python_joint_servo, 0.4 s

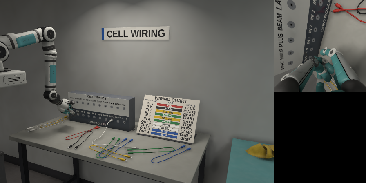R joints 5 66 119 1 -53 -144, 587 -51 130, 73 -8 -67, -48 65 -60, 21, tips 0 29 98, 13 -4 147, -7 -11 122, -8 11 147, -26 -8 109. Torso joints 953. Base. Camera -720 -1227 643, 89 42 -20, 43 -90 1
arm.servo_j([0.089, 1.157, 2.071, 0.021, -0.919, -2.509])
arm.gripper.move(0.021)
arm.move_thumb(0.000, 0.029, 0.098)
arm.move_index(0.013, -0.004, 0.147)
arm.move_middle(-0.007, -0.011, 0.122)
arm.move_ring(-0.008, 0.011, 0.147)
arm.move_little(-0.026, -0.008, 0.109)
torso.move(0.953)
base.move(0.000, 0.000, 0.000)

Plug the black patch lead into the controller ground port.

arm.servo_j([-0.036, 1.171, 2.080, 0.627, -0.909, -2.425])
arm.gripper.move(0.023)
arm.move_thumb(0.000, 0.028, 0.100)
arm.move_index(0.013, -0.004, 0.146)
arm.move_middle(-0.009, -0.013, 0.118)
arm.move_ring(-0.008, 0.012, 0.147)
arm.move_little(-0.026, -0.008, 0.108)
